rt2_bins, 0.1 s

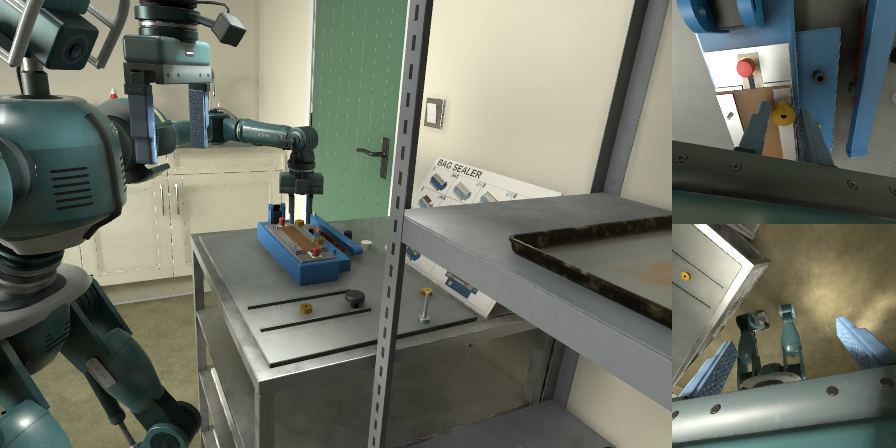R 379 -173 383, 0 0 -100, 0 -100 0, 110. L 371 434 105, 0 -1 -100, 95 32 0, 31. Base. Camera 681 -690 481, -18 93 -31, 98 20 5

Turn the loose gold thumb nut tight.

0 128 128 128 128 128 128 0 128 128 128 128 128 160 184 128 128 128
